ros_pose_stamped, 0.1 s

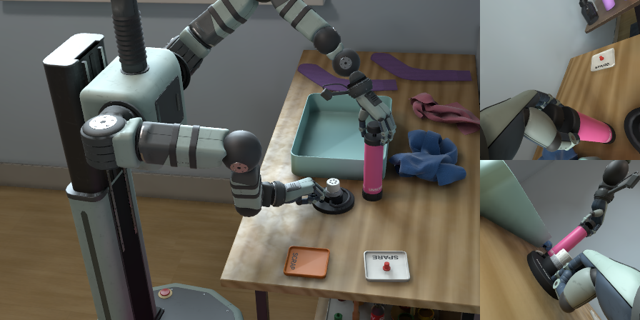R 473 104 17, 55 32 -77, 67 38 64, 0, tips 18 37 67, 14 43 105, 5 37 62, -9 34 56. L 598 180 183, 0 0 -100, -90 43 0, 46, tips 13 -10 105, 18 -69 105, 4 -69 105, -10 -62 102. Base. Camera 831 -1401 1158, -30 79 -54, 95 31 -7
right_pose: {position: {x: 0.4731, y: 0.1040, z: 0.0170}, orientation: {x: 0.475, y: 0.812, z: 0.294, w: 0.169}}
right_gripper: {position: 0.0000}
right_thumb: {thumb_x: 0.0178, thumb_y: 0.0371, thumb_z: 0.0674}
right_index: {index_x: 0.0140, index_y: 0.0427, index_z: 0.1053}
right_middle: {middle_x: 0.0051, middle_y: 0.0367, middle_z: 0.0623}
right_ring: {ring_x: -0.0085, ring_y: 0.0337, ring_z: 0.0557}
left_pose: {position: {x: 0.5975, y: 0.1795, z: 0.1831}, orientation: {x: -0.532, y: 0.847, z: -0.001, w: 0.002}}
left_gripper: {position: 0.0459}
left_thumb: {thumb_x: 0.0126, thumb_y: -0.0102, thumb_z: 0.1046}
left_index: {index_x: 0.0176, index_y: -0.0685, index_z: 0.1053}
left_middle: {middle_x: 0.0035, middle_y: -0.0689, middle_z: 0.1055}
left_ring: {ring_x: -0.0101, ring_y: -0.0623, ring_z: 0.1021}
base: {forward: 0.0000, left: 0.0000, turn_left: 0.000}

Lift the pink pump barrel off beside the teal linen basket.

right_pose: {position: {x: 0.4723, y: 0.1035, z: 0.0104}, orientation: {x: 0.474, y: 0.815, z: 0.289, w: 0.168}}
right_thumb: {thumb_x: 0.0180, thumb_y: 0.0372, thumb_z: 0.0678}
right_index: {index_x: 0.0141, index_y: 0.0393, index_z: 0.1031}
right_middle: {middle_x: 0.0051, middle_y: 0.0367, middle_z: 0.0622}
right_ring: {ring_x: -0.0088, ring_y: 0.0339, ring_z: 0.0554}
left_pose: {position: {x: 0.5976, y: 0.1799, z: 0.1841}, orientation: {x: -0.536, y: 0.844, z: -0.001, w: 0.002}}
left_gripper: {position: 0.0463}
left_thumb: {thumb_x: 0.0129, thumb_y: -0.0105, thumb_z: 0.1046}
left_index: {index_x: 0.0172, index_y: -0.0688, index_z: 0.1054}
left_middle: {middle_x: 0.0038, middle_y: -0.0692, middle_z: 0.1056}
left_ring: {ring_x: -0.0101, ring_y: -0.0643, ring_z: 0.1021}
base: {forward: 0.0001, left: -0.0001, turn_left: 0.000}
